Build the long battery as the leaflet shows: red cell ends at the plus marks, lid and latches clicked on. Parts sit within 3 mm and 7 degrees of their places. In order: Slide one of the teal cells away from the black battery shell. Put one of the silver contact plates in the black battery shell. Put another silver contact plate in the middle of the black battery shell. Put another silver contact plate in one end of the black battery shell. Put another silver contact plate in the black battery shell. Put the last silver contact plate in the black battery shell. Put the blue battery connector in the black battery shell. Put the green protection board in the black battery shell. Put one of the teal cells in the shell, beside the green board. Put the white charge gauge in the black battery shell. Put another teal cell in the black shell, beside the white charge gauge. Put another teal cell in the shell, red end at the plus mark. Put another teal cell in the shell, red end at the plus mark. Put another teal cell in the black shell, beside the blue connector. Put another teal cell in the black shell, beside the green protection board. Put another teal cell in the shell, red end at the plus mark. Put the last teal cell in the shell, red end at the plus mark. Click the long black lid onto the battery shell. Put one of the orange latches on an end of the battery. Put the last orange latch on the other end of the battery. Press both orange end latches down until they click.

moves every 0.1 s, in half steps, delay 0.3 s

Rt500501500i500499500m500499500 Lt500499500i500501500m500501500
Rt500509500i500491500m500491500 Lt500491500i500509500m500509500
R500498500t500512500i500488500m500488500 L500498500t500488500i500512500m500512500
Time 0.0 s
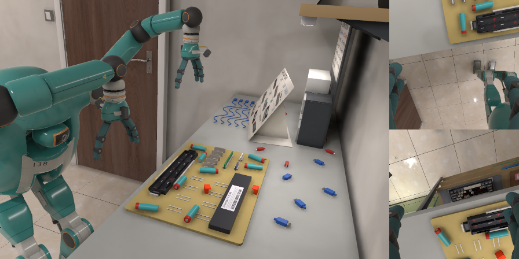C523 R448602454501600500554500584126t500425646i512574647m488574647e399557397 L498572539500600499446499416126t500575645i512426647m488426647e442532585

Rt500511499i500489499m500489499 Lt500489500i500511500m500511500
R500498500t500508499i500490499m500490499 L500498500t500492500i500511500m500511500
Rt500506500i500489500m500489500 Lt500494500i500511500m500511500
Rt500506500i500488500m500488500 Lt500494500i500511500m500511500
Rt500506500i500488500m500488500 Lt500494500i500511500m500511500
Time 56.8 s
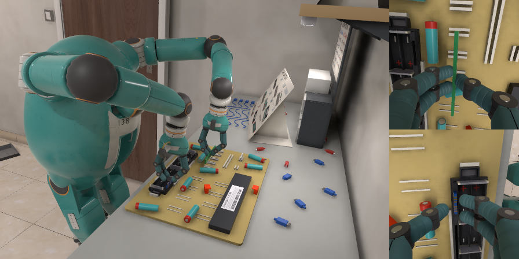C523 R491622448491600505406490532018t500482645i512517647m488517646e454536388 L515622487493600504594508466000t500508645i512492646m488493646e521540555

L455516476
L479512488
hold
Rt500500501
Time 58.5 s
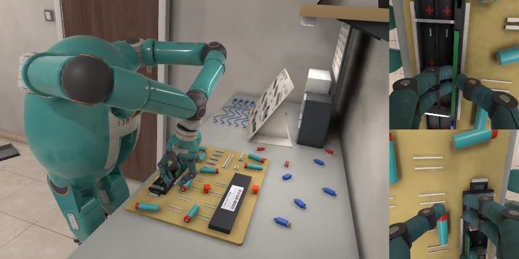C523 R494620441485599506406484531022t500480646i512519647m488519646e453537388 L497630477489599504593512465000t500508645i512492646m488493646e520545543

hold
Lt500493497i500505498m500506497
Lt500499500i500501500m500501500
Lt500501500i500498500m500499500
Lt500502500i500497500m500497500
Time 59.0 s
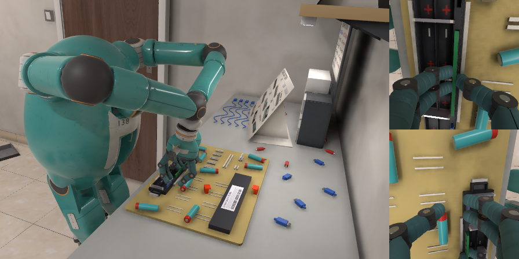C523 R494620441485599506406484531022t500480646i512519647m488519646e453537388 L497631477489599504593512465000t500509645i512492646m488493646e520546543

Lt500503499i500496499m500496499
Li500497500m500497500
Lt500502500m500497500
Lt500502500i500498500
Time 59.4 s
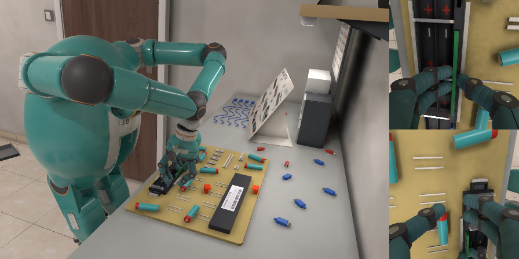C523 R494620441485599506406484531022t500480646i512519647m488519646e453537388 L497631477489599504593512465005t500511645i512489646m488490646e520546543

hold
Li500499500m500499500
L502494499t500501501
L500486500
L503476501
L505468502
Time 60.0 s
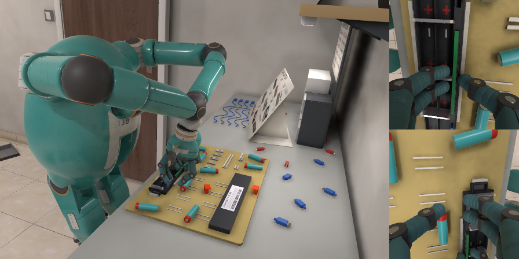C523 R494620441485599506406484531022t500480646i512519647m488519646e453537388 L497631477489599504593512465010t500514645i512487646m488487646e520545543

L511468507500512500500t500501500i500499501m500499501
L517474511500534500500
L530482519500558500500i500499500m500499500
L546484528499578498500
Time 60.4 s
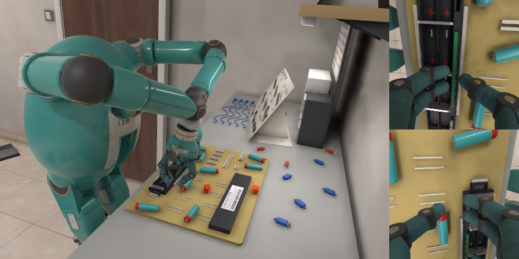C523 R494620441485599506406484531022t500480646i512519647m488519646e453537388 L498625477489599504593511464011t500515646i512486646m488486646e520542545

L555486535499590498500
L558488537497596499500
L558492537497596499500e501492533
L558494538499596498500
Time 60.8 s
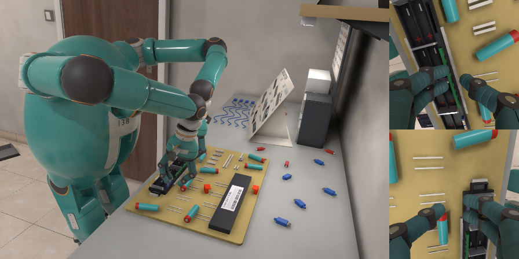C523 R494621441485599506406484531022t500480646i512519647m488519646e453537388 L506621482492599508566511426013t500516646i512485646m488485647e521541550

R505496515 L558494537499596498500
R515490541 L558496538499596498500
R528486571 L558496538497598499500
R538490599e562496571 L558496538497598499500
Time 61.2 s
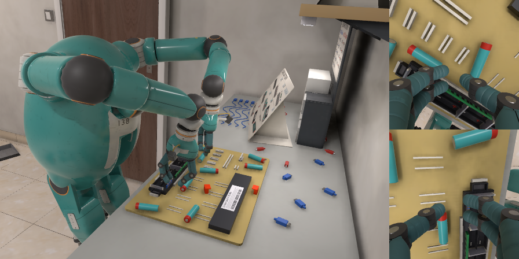C523 R494620441485599506406484531022t500480646i512519647m488519646e454537388 L519619490499599510502510401013t500516646i512485646m488485647e521540558

R543496614 L558498538499596498500
R543502619 L560498538500596500500
R543508619 L558502537500596500500e495500540
R545510618 L558504537500596500500e495500540
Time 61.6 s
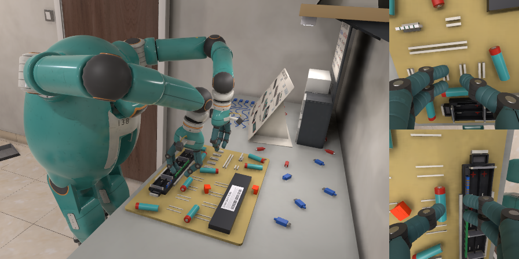C523 R501618459484599506406483531022t500480646i512519647m488519646e466537403 L531618498505600507436509424013t500516646i512485646m488485647e520540567

R541514615 L558504537499594498500e494504536
R539518607 L555506535500588500500
R534518588 L544506529499572498500
R522522562 L531512521500552500500
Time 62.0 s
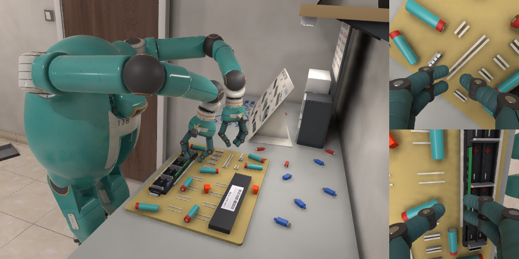C523 R510620484484598506407483531022t500480646i512519647m488519646e478542425 L544619506508600503402508484013t500516646i512485646m488485647e519541576

R513518536 L519508510502532499500
hold
R503502501 L500500500499504498500
R500500500499500498500
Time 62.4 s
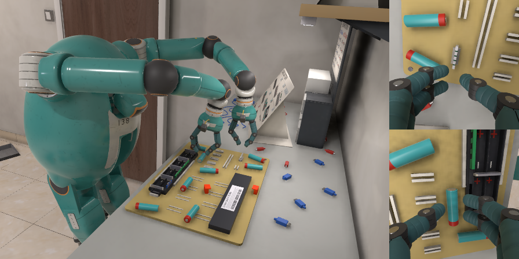C523 R515624502484598506407483531022t500480646i512519647m488519646e481547441 L553620512507600499405507531013t500516646i512485646m488485647e519543579

L501500502500500500500
hold
hold
R499510498 L499500498
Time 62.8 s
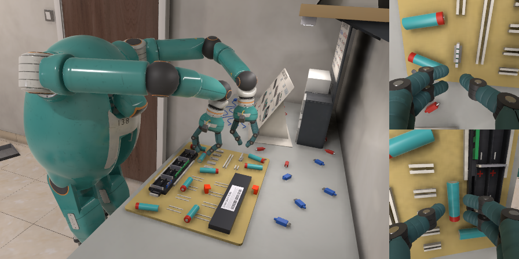C523 R516625503485599506406484531022t500480646i512519647m488519646e481547441 L553620512508600498406508534013t500516646i512485646m488485647e519543579

R497520499
R498528501
R498526501t500505500i500496500m500497500
R500518500t500506500i500495500m500496500
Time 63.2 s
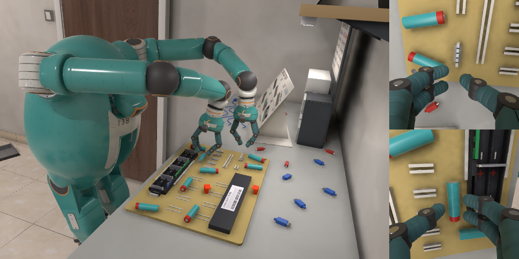C523 R516626502485599506406484531022t500480646i512519647m488519646e481548441 L553621512508600498406508534013t500516646i512485646m488485647e519543579

R500510500t500506500i500495500m500496500
R500506500t500506500i500498500m500496500
Rt500504498i500497499m500498499
Rt500509496i500492497m500493498
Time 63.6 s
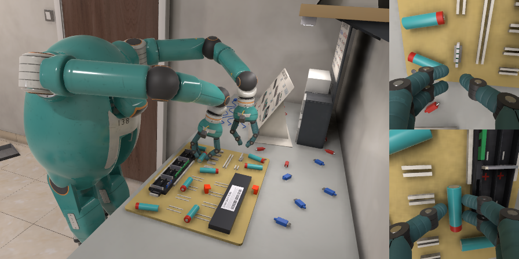C523 R516631503485599506406484531015t500484646i512516647m488517646e481551442 L553621512508600498406508534013t500516646i512485646m488485647e519543579

R500504500500500500500t500515493i500487495m500488496
Rt500515493i500486494m500487495
Ri500486495m500487495
L499502498
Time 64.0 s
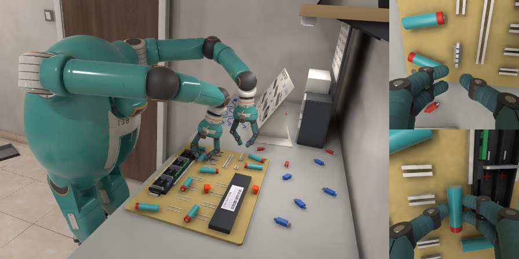C523 R516631503485599506406484531013t500486645i512516647m488516647e481551442 L553621512508600499406508534013t500516646i512485646m488485647e519543579

R500494500 L496512489
R499484498 L493522479
R499472496 L492526477
R497466492500496500500 L493524481
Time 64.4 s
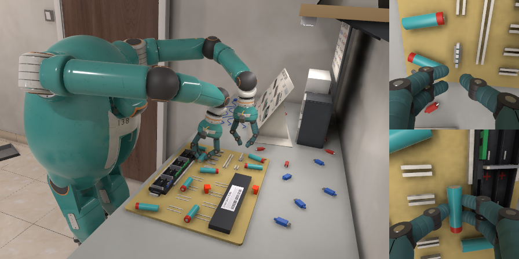C523 R516631503485599506406484531012t500487645i512516647m488516646e481550442 L553622511508600498406508534013t500516646i512485646m488485647e519544578

R491470488501478502500 L497514491
R487478481499456504500
R480482469498432505500
R472484459498414505500 L500502500
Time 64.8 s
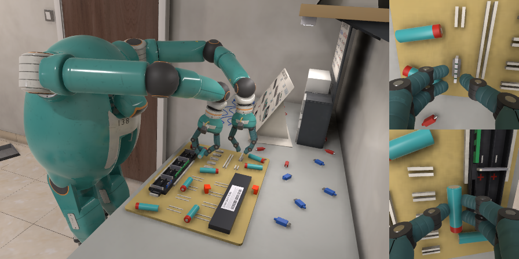C523 R515624501484599505404484525012t500487645i512516647m488516646e481547440 L551626507508600499406508534013t500516646i512485646m488485647e520546575

R469486454498406505500
R468488452496406506500
R466490453493406505500
R465492451492404503500
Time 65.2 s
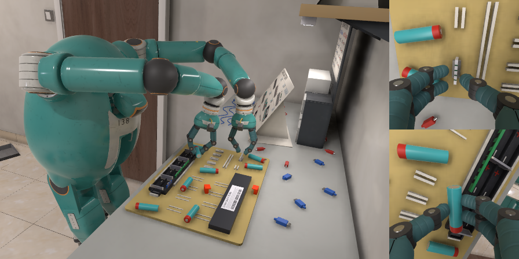C523 R509621493482598492407481468012t500487645i512516647m488516646e481544436 L551626507508600498406508534013t500516646i512485646m488485647e520547575

R465492451494404502500
R465494451494406502500
R465496451494406500500e483468459
R465496451493406498500
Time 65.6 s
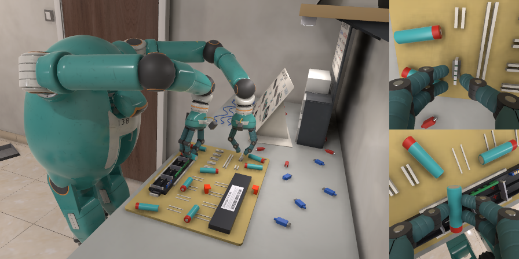C523 R502619482492597477451476416012t500487645i512516647m488516646e479540429 L551626507508600498406508534013t500516646i512485646m488485647e520547575

R463496450495406498500
R463500450495406498500
R465502449497406497500
R465504449499408496500e450480420
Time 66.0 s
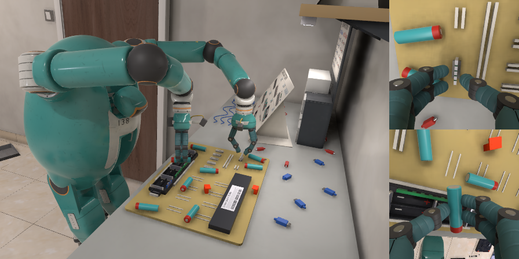C523 R495618471513596473517471406012t500487645i512516647m488516646e474533418 L551626507508600498406508534013t500516646i512485646m488485647e520547575

R465506451499412496500e441482419
R469506456501420496500e437490421
R478508468501440496500e445496437
R484510478499460498500
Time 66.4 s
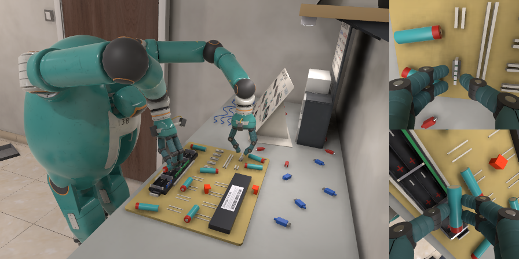C523 R488619460531594486572467438012t500487645i512516647m488516646e464529402 L551626507508600498406508534013t500516646i512485646m488485647e520547575

R494504489499480498500
hold
R500500500501500502500
R500498500500500500500
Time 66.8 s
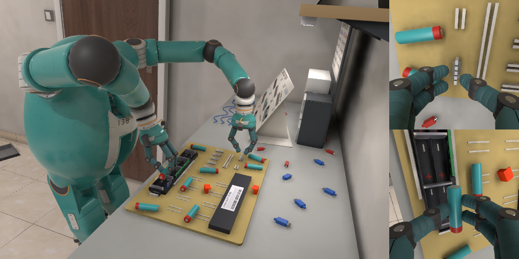C523 R485620455536593497587465465012t500487645i512516647m488516646e455529392 L551626507508600498406508534013t500516646i512485646m488485647e520546575

L500498500
R500502500500500500500
L500500500
R500500500 L500508500
